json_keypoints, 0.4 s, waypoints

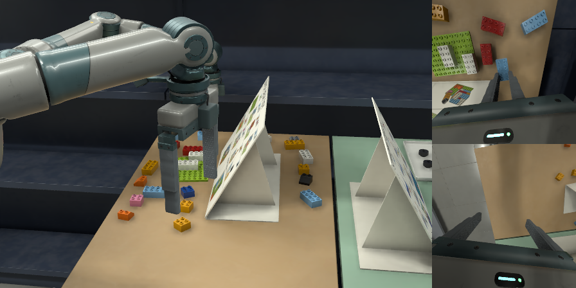R 713 -5 1131, 0 0 -100, 0 100 0, 128. L 354 781 885, 0 0 -100, -45 89 0, 25. Base. Camera 1147 -775 1604, -41 82 -40, 90 44 -2
{"right": {"points": [713.4, -4.5, 1251.2, 713.1, -78.8, 1131.4, 713.3, 69.2, 1131.0]}, "left": {"points": [354.0, 780.7, 1005.3, 343.6, 800.9, 885.3, 363.6, 760.8, 885.2]}, "base": [0.0, 0.0, 0.000]}

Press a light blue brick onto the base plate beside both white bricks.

{"right": {"points": [713.2, -4.8, 1251.2, 713.0, -79.2, 1131.4, 713.1, 68.8, 1130.9]}, "left": {"points": [367.6, 735.0, 1018.5, 359.1, 739.8, 898.5, 375.7, 728.5, 898.5]}, "base": [0.0, -0.1, 0.000]}
